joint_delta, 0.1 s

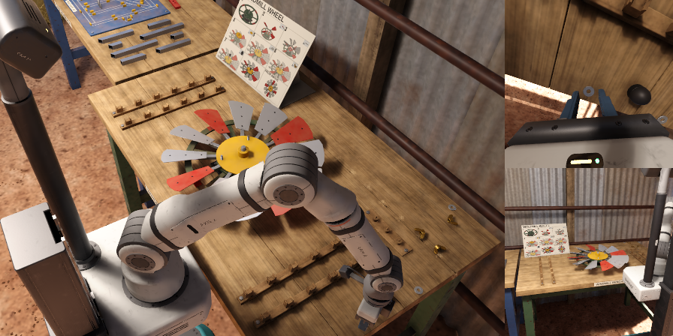R joints 37 44 103 0 34 25, 488 -326 26, 0 0 -100, 88 47 0, 36. Torso joints 564. Base. Camera -79 -660 1202, 36 58 -73, 86 -51 2

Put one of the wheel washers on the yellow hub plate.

R500515501500484500500 B500500500
